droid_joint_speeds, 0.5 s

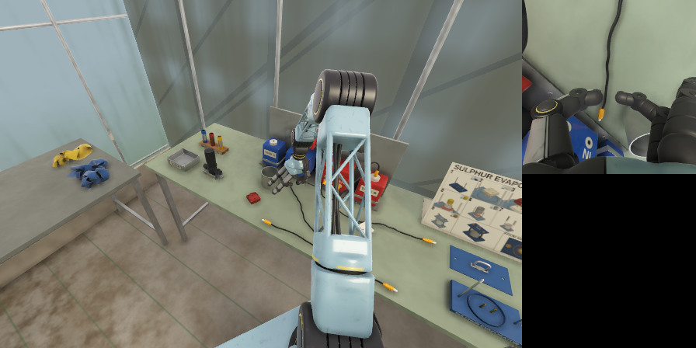R joints 30 46 6 92 -4 43 -108, 715 -312 914, 0 2 -100, 8 100 2, 19, tips 0 -22 157, 30 122 159, 0 20 160, -30 124 157. Torso joints 545. Base. Head -23 41. Camera 18 170 1704, 70 -30 -65, -39 -92 0

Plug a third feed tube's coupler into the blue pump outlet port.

[0.01, 0.06, 0.00, 0.02, -0.01, -0.07, 0.00, 0.88, 0.000, 0.000, 0.000, 0.000, 0.000, 0.000, 0.000, 0.000, 0.000, 0.000, 0.000, 0.000, 0.000, 0.000, 0.000, 0.000, 0.00, 0.00]
